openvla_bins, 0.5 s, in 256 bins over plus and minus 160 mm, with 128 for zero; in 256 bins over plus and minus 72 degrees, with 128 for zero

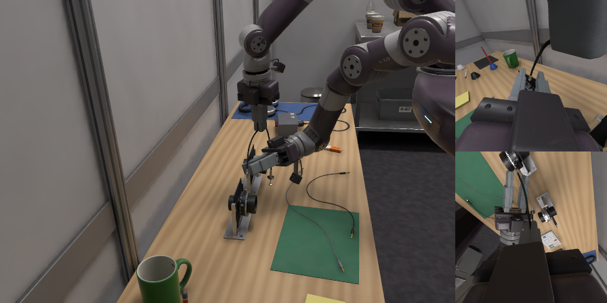R 86 -69 1052, 10 86 50, -83 -20 51, 3. L 59 43 1025, -83 36 -42, -45 0 89, 24. Base. Camera 632, -5 -90 -43

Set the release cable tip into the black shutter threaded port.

128 128 128 128 128 128 0 126 129 127 128 128 128 65 128 128 128
